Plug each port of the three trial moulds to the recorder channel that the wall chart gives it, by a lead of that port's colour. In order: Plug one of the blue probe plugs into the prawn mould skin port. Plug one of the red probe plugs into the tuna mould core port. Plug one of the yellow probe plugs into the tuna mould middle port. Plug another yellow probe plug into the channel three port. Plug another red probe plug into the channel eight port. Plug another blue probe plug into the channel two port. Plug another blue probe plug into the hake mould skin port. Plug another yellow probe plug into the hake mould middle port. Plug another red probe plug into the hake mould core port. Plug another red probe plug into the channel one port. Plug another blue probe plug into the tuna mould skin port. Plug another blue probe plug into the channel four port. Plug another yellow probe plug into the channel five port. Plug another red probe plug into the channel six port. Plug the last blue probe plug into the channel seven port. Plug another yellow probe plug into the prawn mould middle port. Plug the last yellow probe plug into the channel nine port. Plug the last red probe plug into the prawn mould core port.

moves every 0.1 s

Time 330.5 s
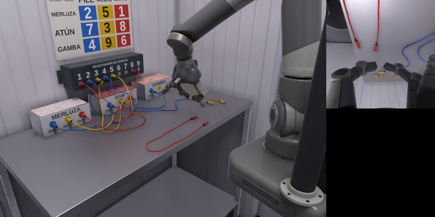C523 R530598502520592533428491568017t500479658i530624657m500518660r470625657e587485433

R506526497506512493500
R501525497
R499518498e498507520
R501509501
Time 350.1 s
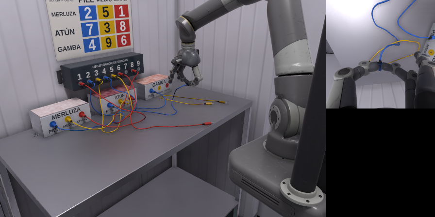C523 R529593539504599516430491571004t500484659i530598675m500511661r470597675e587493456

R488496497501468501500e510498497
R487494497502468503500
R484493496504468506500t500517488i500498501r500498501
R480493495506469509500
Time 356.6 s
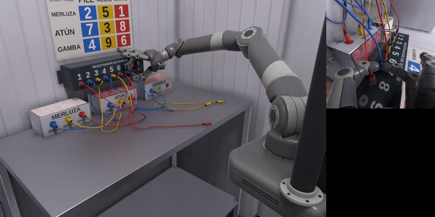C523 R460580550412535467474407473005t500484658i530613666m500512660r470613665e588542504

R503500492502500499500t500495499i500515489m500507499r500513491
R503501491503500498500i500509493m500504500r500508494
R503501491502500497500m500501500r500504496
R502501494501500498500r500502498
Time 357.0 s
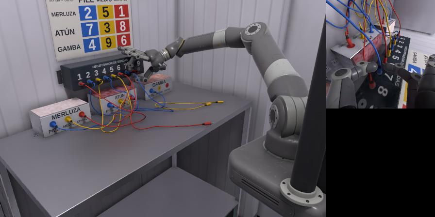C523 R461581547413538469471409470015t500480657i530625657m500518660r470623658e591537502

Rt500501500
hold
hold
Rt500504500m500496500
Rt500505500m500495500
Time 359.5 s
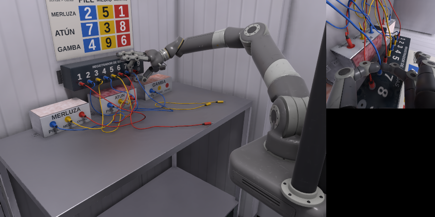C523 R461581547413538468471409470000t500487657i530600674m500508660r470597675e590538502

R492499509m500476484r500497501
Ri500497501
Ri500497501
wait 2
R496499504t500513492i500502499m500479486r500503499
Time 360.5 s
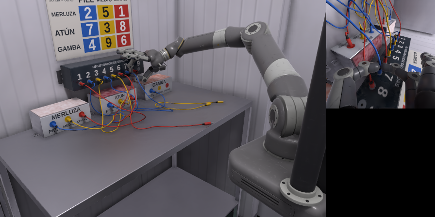C523 R461581547413538469471409470005t500484657i530614666m500512659r470613665e591537502

R502500499t500493501i500511491r500511491
R513498492t500495501m500503501r500505496
R525496484
R535493472t500501500i500504496m500499500
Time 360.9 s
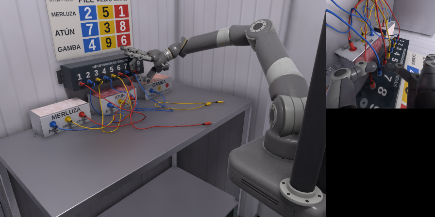C523 R466580544413538469471409469019t500477658i530621660m500519660r470625656e598534500

R541490463501500499500
R545484467503502495500i500505496
R548481477505504489500
R548492491507507483500i500503497
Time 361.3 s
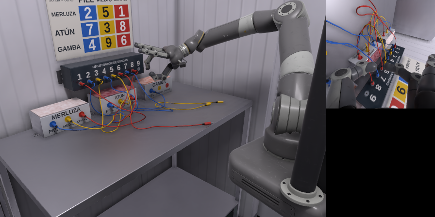C523 R486574531415546475463413467017t500479658i530624657m500519660r470625657e615516484

R547505502509509478500
R549511508509510474500
R550513509508510472500
R551513509507511471500
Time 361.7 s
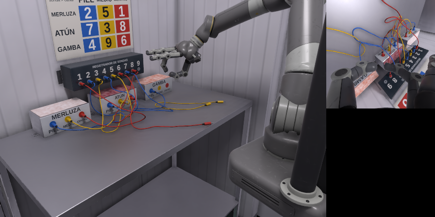C523 R508579534434575495431437464017t500479658i530625656m500519660r470625657e610497463

R551513510506512471500
R550513510504513471500
R549514511501514471500
R546512511499519476500
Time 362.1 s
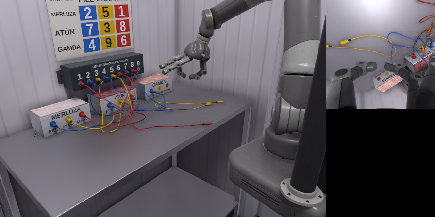C523 R531586540470595510406473477016t500479658i530625656m500519660r470625657e599490452

R541511510499525483500
R535509507499529489500
R528508506499530493500
R524507506500531496500
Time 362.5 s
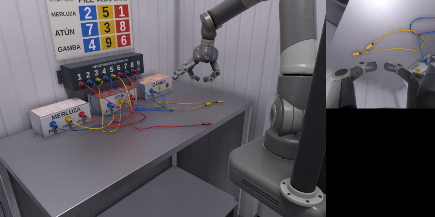C523 R547591544493599515402490518016t500479658i530625656m500519660r470625657e595490450

R522506505501531498500
R522506504503530498500
R521506504505530496500
R520506504506529494500
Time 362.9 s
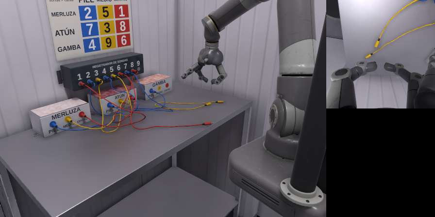C523 R557593546504598520421491561016t500479658i530625656m500519660r470625657e593489449

R518506504507528493500
R518508504507528490500e492503508
R517509504507527488500
R515514504506525488500
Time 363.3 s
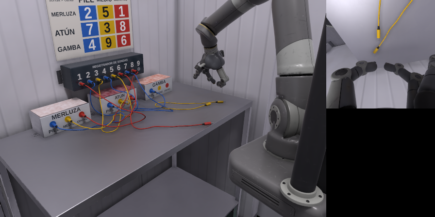C523 R565597548526594524452491587016t500479658i530625656m500519660r470625657e589491452

R513521503505522489500
R507525502503513492500
R500525501
R499518499500500499500
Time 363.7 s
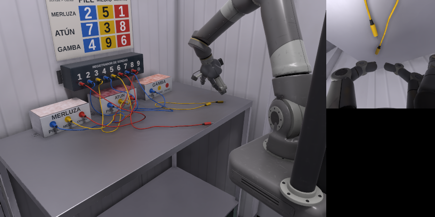C523 R569607549541589521471491595016t500479658i530625656m500519660r470625657e583495461

R502508500500500500500
R502502501
hold
hold
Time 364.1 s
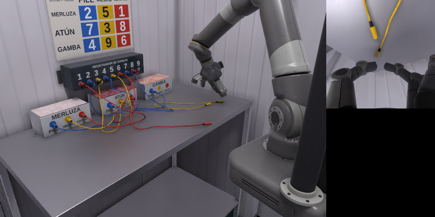C523 R569609549541589520471491595016t500479658i530625656m500519660r470625657e583496462

R499511499500502500500
R499522499500504500500
R499524500
R500519500
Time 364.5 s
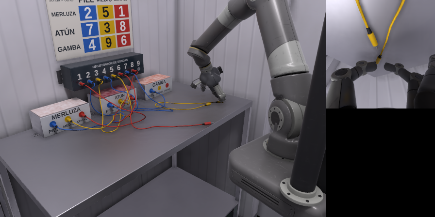C523 R569616549542589519475492596016t500479658i530625656m500519660r470625657e582499466

R500512499
R500508499
R500504500
hold
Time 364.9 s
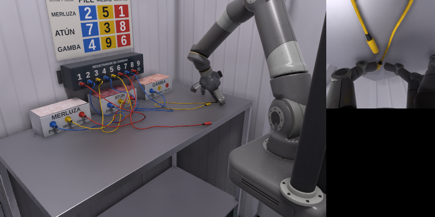C523 R569620549542589519475491596016t500479658i530625656m500519660r470625657e581500468

hold
Rt500504500m500495500
hold
Rt500504500m500495500
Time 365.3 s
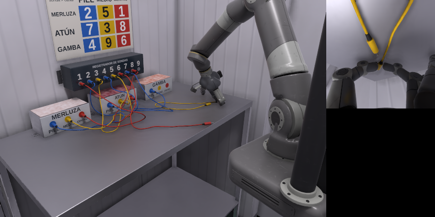C523 R569620549542589519475491596009t500482657i530625656m500515660r470625657e581500468

Rt500504501m500495500
Rm500495500
Rt500501499i500499501m500496498r500499501
Ri500495504m500496497r500497502
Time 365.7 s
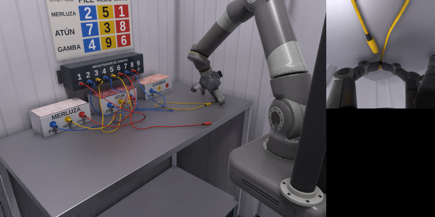C523 R569620549542589519475491596005t500484658i530625657m500512660r470625657e581500468

Rt500503498i500494505m500494497r500496503
Ri500494505r500497503
Ri500495504r500495504
Rt500505498i500495504m500493497r500494505
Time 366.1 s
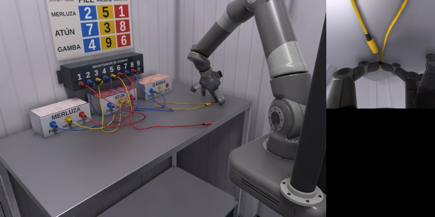C523 R569620549542589519475491596005t500484658i530620661m500512660r470619662e581500468

R500500500i500495504
R500499500i500494504m500492496r500495503
R500498500t500506497i500494504m500491496r500496502
R500494499t500507496i500494504m500490495r500497502
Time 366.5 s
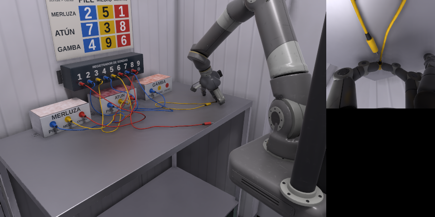C523 R569619549541589519475491596005t500484658i530616664m500511660r470613666e581499467

R499488499
R498480500t500508496i500496503m500488494r500498502
R496472501500498500500t500508495i500495504m500488493r500494504
R490468501502491501500i500493504r500492505
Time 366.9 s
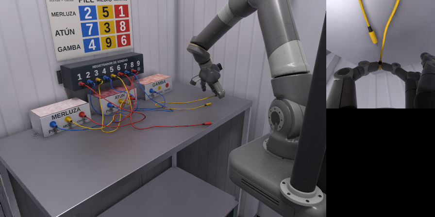C523 R568609549541589521472490595004t500484658i530610668m500511661r470609669e582497463

R483465501505482502500i500492505r500492505
R479472500506475503500t500509495i500492505m500487492r500492505
R479486500506471504500t500510494i500492504m500485491r500493504
R479498502506470505500t500511494i500493503m500484491
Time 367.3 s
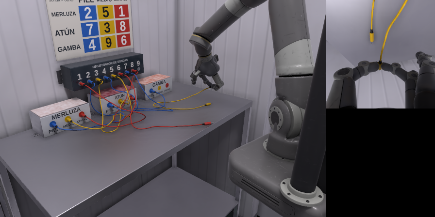C523 R558600549524588541438481576004t500484658i530600674m500511661r470600674e585490449

R479502502506470506500t500511493i500497501m500483490r500498501
R480504502505470507500t500512493i500501500m500482489
R480505502504470508500i500503499r500501499e517497491
R482504503503472508500t500512492i500503499m500481488r500502499
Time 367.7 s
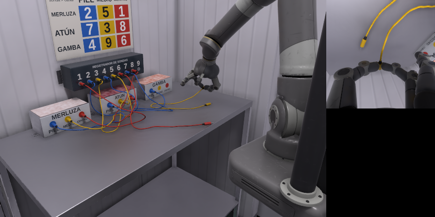C523 R548601550494586551414470541004t500484658i530600674m500512661r470599674e591487443

R485503503502476507500t500513492m500480488
R486503503501480507500m500479487
R487504503501481507500e526506514
R488504504501480507500t500514491i500499500m500478486r500499500e532509519
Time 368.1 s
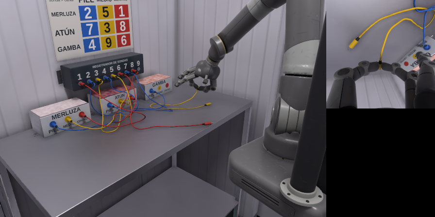C523 R542602551471583547409461512004t500484658i530601673m500511661r470601674e600488446

R487503503500480506500t500515490i500498501m500478485e539514524
R486503504499478507500i500498501m500477485r500498501e546521530
R483503505498475508500e550529536
R480503507498472509500t500516489i500497501m500476483r500497501e546536541
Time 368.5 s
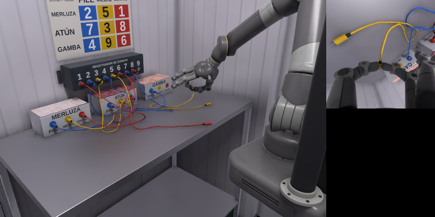C523 R534604552449580532414453481004t500484658i530599674m500511661r470599674e617496458

R479505508497471509500e533540545
R475506510496470509500i500497501m500475483r500497501e519543549
R469507515495470508500e500545554
R465508520495473507500e484547555
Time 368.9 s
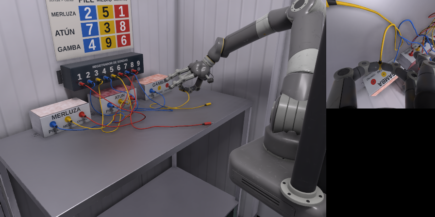C523 R522606556433574500436442450004t500484658i530596675m500511661r470596675e623514480

R464510525496482505500e475544548
R468509527498490503500
R476506522t500515490i500498501m500477485r500498501
R484504516500499500500t500514491m500480487
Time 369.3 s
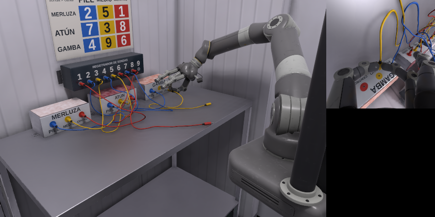C523 R509609566432572487446438443004t500484658i530595676m500511661r470595676e611530496

R491501509m500478486
R495501504m500480487
R498501501t500510493i500496502m500485491r500496502
Rt500508495i500497501m500488493r500497501
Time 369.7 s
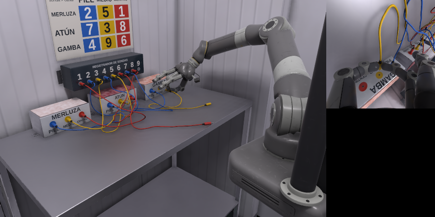C523 R507610568432572487446438443004t500484658i530594676m500511661r470594677e608533498

R500500501i500499500r500499500
Ri500501499r500501499
hold
hold
R496499504
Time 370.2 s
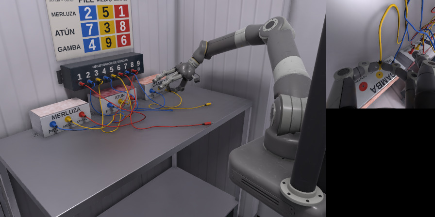C523 R507610568432572488446438443004t500484658i530593676m500511661r470593676e608533498

R491499509501499501500
R489500511i500501500r500501500
R490500510500499500500
R493500507500499500500
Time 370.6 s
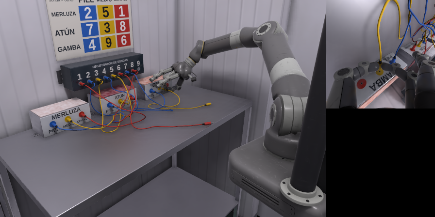C523 R502609572431571487447438442004t500484658i530594676m500511661r470594676e603537501

R494500505
R496500504
R497499503
R497499503
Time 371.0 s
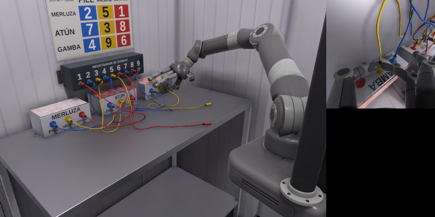C523 R501610574431571487447438442004t500484658i530594676m500511661r470594676e601539502

R497499503
R498500502
Rt500510493m500485491r500501500
Rt500512493i500501500m500483490
Rt500513492m500481488
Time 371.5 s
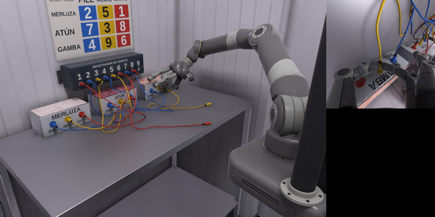C523 R500609574431571487447438442004t500484658i530594676m500511661r470595676e600539503

R499500501t500515490m500477485
R497500503t500517489m500475483
R495500504i500499500
R494500505
